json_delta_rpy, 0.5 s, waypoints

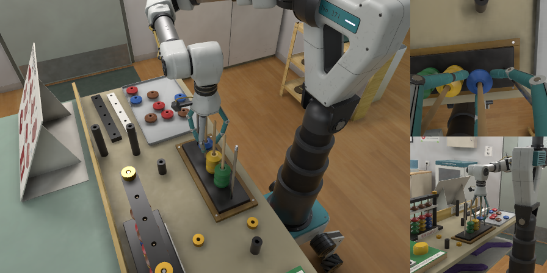R 336 -110 89, -1 -1 -100, -59 -81 1, 44, tips 0 -26 199, 25 15 200, -25 15 200. Base. Camera 607 465 765, -30 -63 -71, -91 42 0

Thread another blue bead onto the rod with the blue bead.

{"arm": {"position": {"x": -2.5, "y": -12.9, "z": 169.5}, "rotation": {"roll": -0.3, "pitch": 0.0, "yaw": -2.0}, "grip": 0.36, "thumb": {"thumb_x": 0.0, "thumb_y": -11.2, "thumb_z": 0.1}, "index": {"index_x": 7.4, "index_y": 3.4, "index_z": -0.1}, "middle": {"middle_x": -7.2, "middle_y": 3.3, "middle_z": -0.2}}, "base": {"forward": 0.0, "left": 0.1, "turn_left": 0.0}}
